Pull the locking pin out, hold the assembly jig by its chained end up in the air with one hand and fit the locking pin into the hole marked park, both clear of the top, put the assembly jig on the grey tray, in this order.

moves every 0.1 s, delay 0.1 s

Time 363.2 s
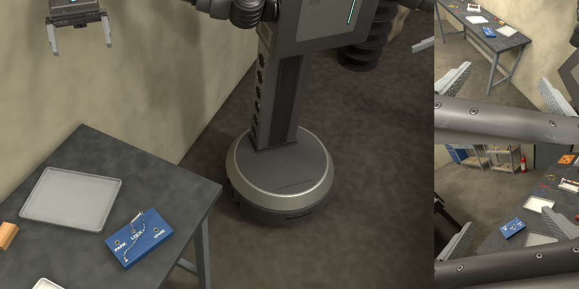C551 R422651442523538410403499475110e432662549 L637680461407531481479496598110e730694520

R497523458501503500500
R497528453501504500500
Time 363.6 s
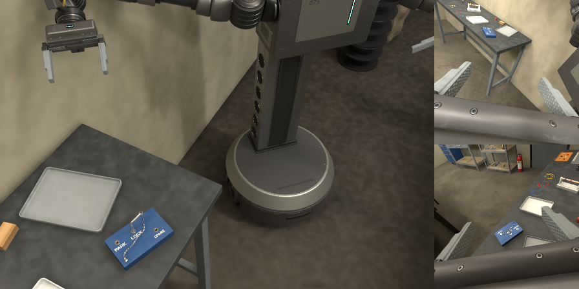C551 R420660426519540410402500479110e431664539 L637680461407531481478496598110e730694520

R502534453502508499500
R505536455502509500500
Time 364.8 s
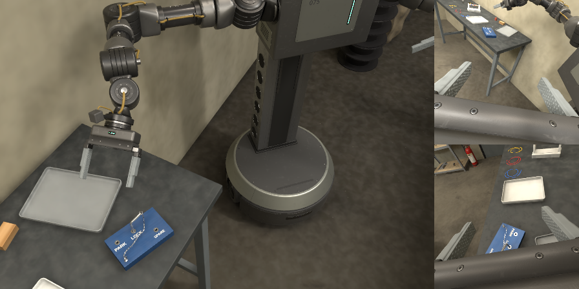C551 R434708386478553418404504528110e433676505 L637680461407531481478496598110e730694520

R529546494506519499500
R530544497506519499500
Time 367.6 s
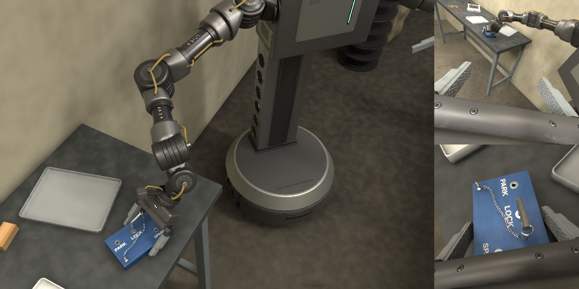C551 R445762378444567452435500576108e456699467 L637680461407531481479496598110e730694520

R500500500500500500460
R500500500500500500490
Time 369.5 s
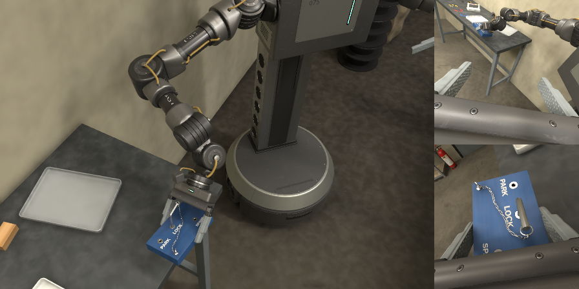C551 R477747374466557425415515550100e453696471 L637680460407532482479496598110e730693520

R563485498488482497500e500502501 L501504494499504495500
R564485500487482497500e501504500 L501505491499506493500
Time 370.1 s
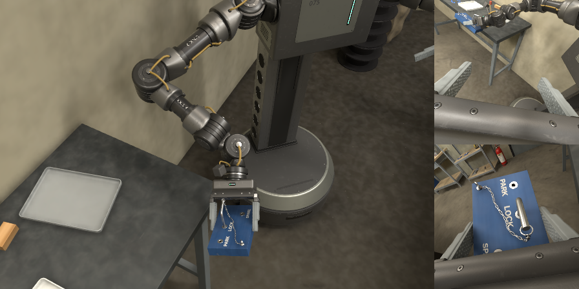C551 R512742373498539408404526513100e454699470 L637683455411544490489500599110e726685512

R562483517488482497500e513516492 L501505488499507490500e488465485
R562485519487483497500e516518491 L501505488499507490500e487462488
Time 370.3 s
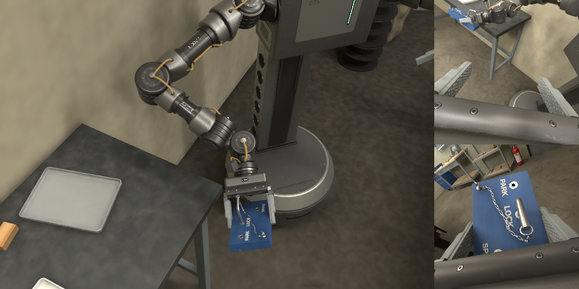C551 R524739375510532406404528499100e455701469 L638684452413550494494501600110e724680508

R560485521487483497500 L501506488499507490500e486462488
R559486524488483497500 L502505488499507490500e484463488
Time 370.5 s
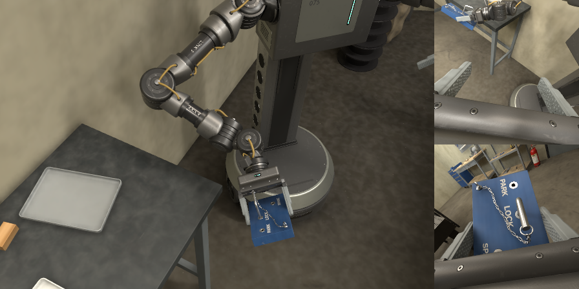C551 R536737378521524405405529486100e458705468 L637685449416555498499502600110e721673506

R558486527488483497500 L502506488499507490500e481462488
R558486529489483497500 L502505488499507490500e479462489
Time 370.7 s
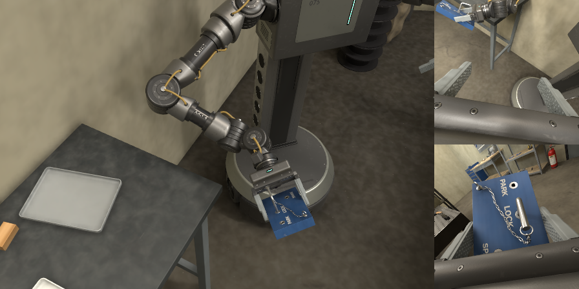C551 R547735383532517407408528473100e461708466 L638687447420560501504503600110e718665504

R557487531489483497500 L502505488499507490500e476462489
R556486531489483497500 L502505488499506490500e473463489
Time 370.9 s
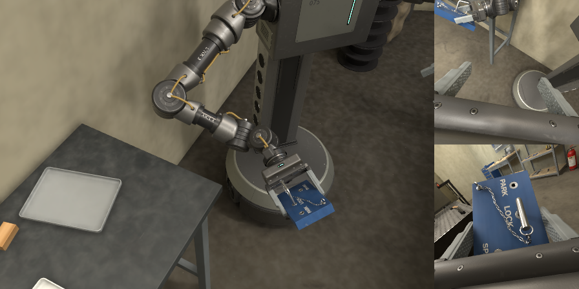C551 R558733388543510410412527461100e465712464 L638688444424565505509503600110e714658501

R556487533488483497500 L501505487498506490500e470464489
R554487535489483497500 L501505487498507490500
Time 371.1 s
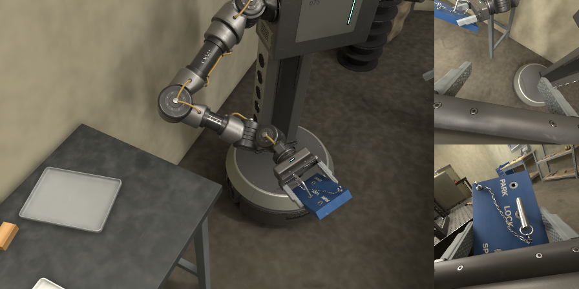C551 R569731393553504415417525450100e469715462 L638689442429570507513503599110e709651499

R554488536489484497500 L502505487499507490500
R553488537489484497500 L502505488499507490500e461471487
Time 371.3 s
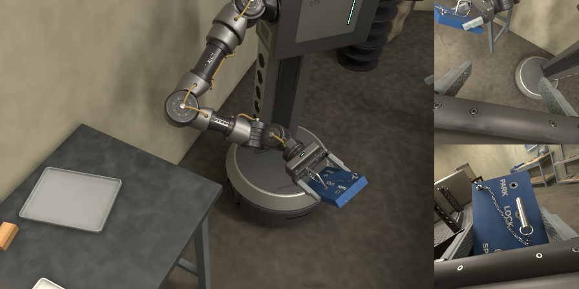C551 R579730399562497422424522439100e473719461 L639690439434574510518503598110e703645497

R552489538489484497500 L502505488499507490500
R551488540490484497500e527511492 L501506488498507490500
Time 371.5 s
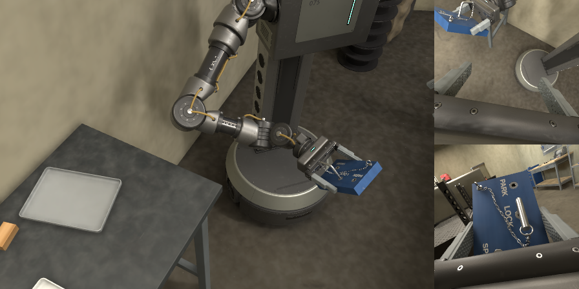C551 R590728406570491429431519430100e478722459 L639691436439578512523502597110e695640495

R550488541490484497500e529509491 L500507488498507490500
R550488541490484497500e531508491 L499510488499506490500
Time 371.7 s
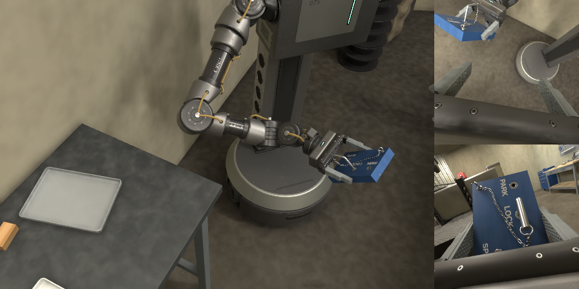C551 R599726413577486437439515422100e483725458 L639692434445582514527502596110e687635492

R549488540490484498500e532507491 L498513489499506490500
R547489539490485498500e532507492 L496515493499505492500
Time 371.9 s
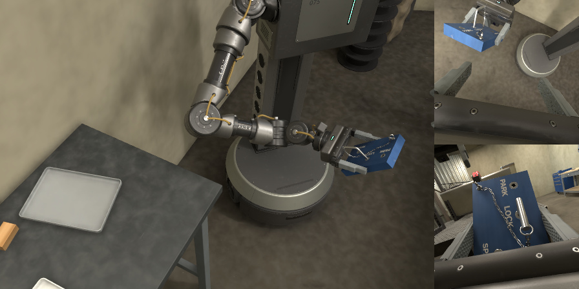C551 R609724421583481447448510415100e489726456 L639694431451586516531501595110e679633490

R542491536491487498500e531506493 L494515497499503495500
R532492528493490498500e525504495 L495512500
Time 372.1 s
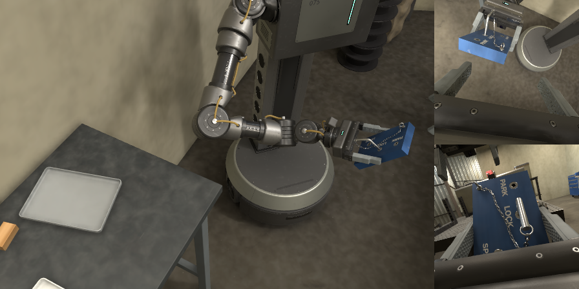C551 R618723427587477457457505410100e495727454 L638697430456588517535500594110e673633488

R522494519495493498500e517501496 L497508501
R510495509e509500498
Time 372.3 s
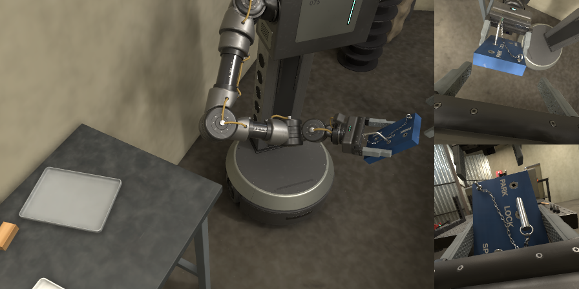C551 R624722432590475463463501407100e500728453 L637700429456588517535500594110e672634487

R503497504e504500499
L498499501
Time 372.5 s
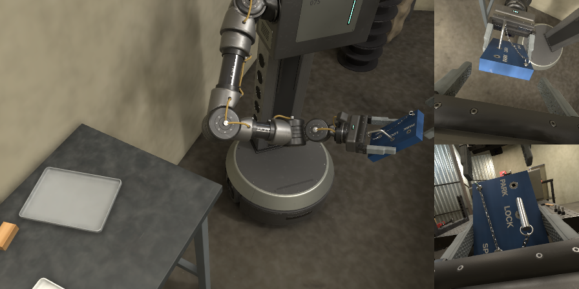C551 R626722434590474465464500407100e502728452 L637700429456588517535500594110e673635487

L499499502500501500500
hold
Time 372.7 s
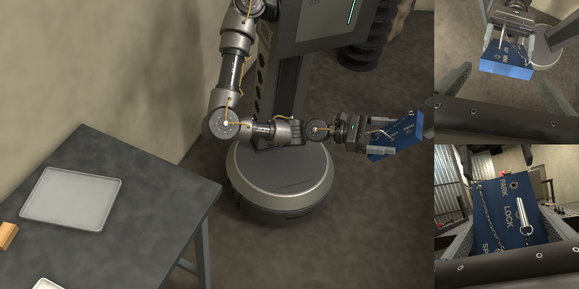C551 R626722434590474465464500407100e502728452 L637700429456588517535500594110e673635487

hold
hold
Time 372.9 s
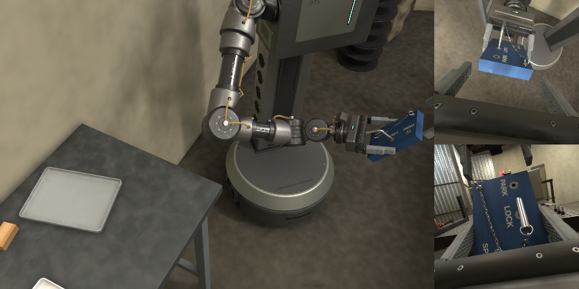C551 R626722434590474465464500407100e502728452 L637700430457588517536500593110e673635487

L499499501
hold
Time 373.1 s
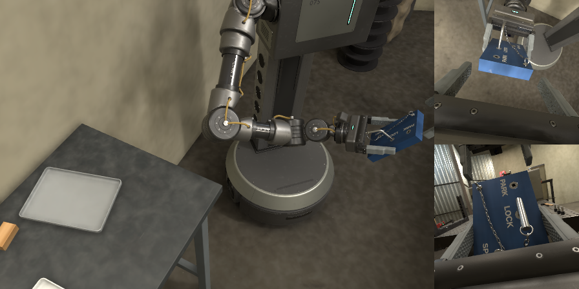C551 R626722434590474465464501407100e502728452 L637700430456588517536500593110e673635487

R499496502 L499498502
L499498502
hold
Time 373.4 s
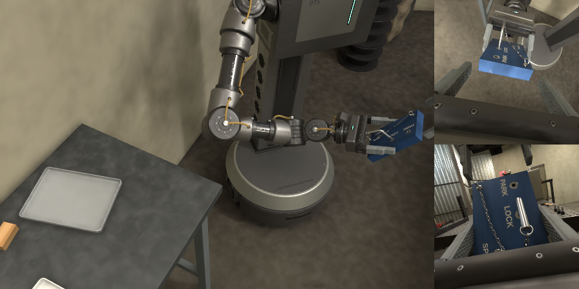C551 R626722434590474465464501407100e502728452 L637700430457588517536499593110e673635487

R500496501
hold
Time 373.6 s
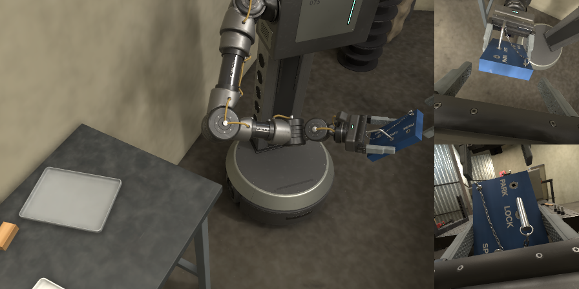C551 R626722434590474465464501407100e502728452 L637700430456588517536499593110e673635487

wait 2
L496505503
L493512504
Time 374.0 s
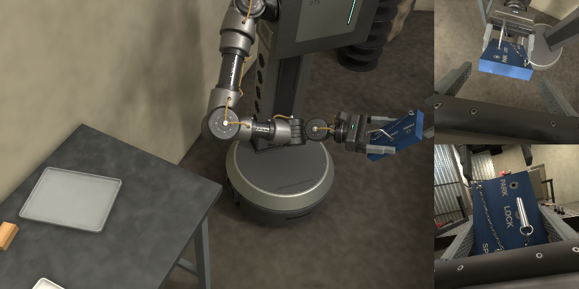C551 R626722434590474465464501407100e502728452 L637700430456588517536499593110e673635487

L489521505
L487526505
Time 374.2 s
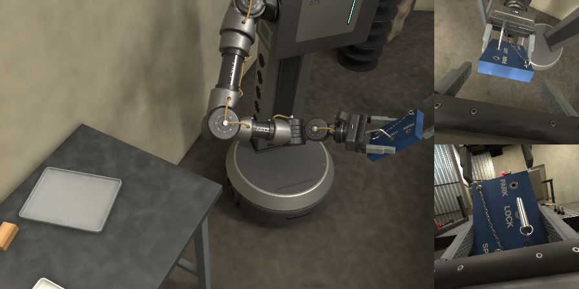C551 R626722434590474465464500407100e502728452 L635702430457588517536499593110e674636487

L485528506
L486526506
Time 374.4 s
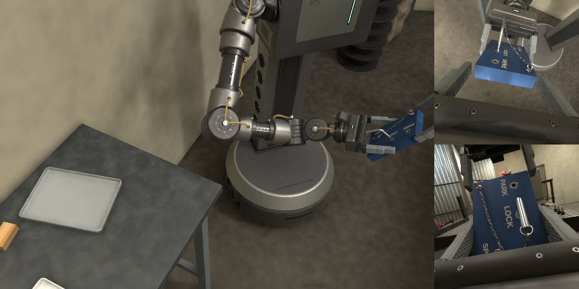C551 R626722434590474465464501407100e502728452 L633707431457588517536499593110e676639486

L489521505
L492516504
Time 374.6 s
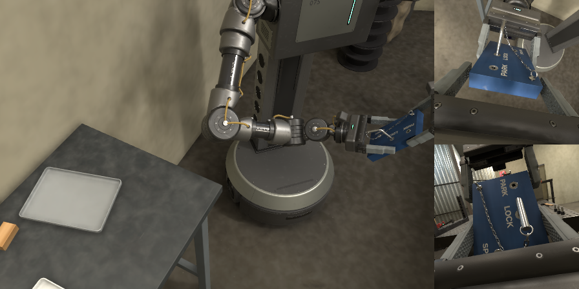C551 R626722434590474465464501407100e502728452 L630712432457588517536499593110e678642485

L495508503
hold
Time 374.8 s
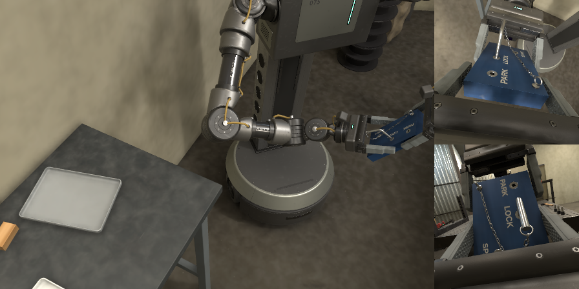C551 R626722434590474465464501407100e502728452 L629716433457588517536499593110e679645484

hold
L500498501500500500460
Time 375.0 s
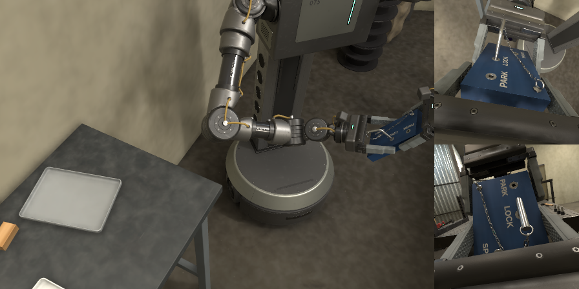C551 R626722434590474465464501407100e502728452 L628717433457588517536499593110e679645484

L500498501500500500460
L500499501500500500460
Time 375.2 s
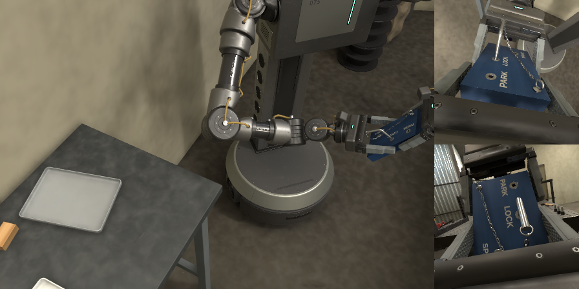C551 R626722434590474465464501407100e502728452 L628717433457588517536499593110e679645484

L500500501500500500460
L500500501500500500490
